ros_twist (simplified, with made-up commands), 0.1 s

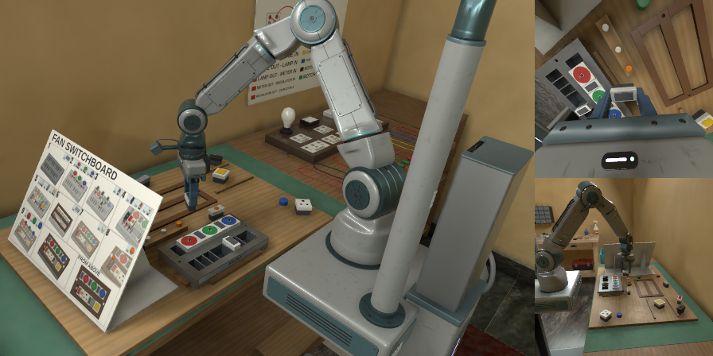R 483 157 952, 0 0 -100, 89 -45 0, 44. Base. Camera -273 821 1578, 53 -69 -48, -75 -65 10

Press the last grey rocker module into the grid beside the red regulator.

twist: {linear: {x: -0.130, y: 0.182, z: -0.019}, angular: {x: -0.01, y: -0.01, z: 0.94}}
gripper: {position: 0.034}
cmd_vel: {linear: {x: 0.000, y: 0.000}, angular: {z: 0.00}}
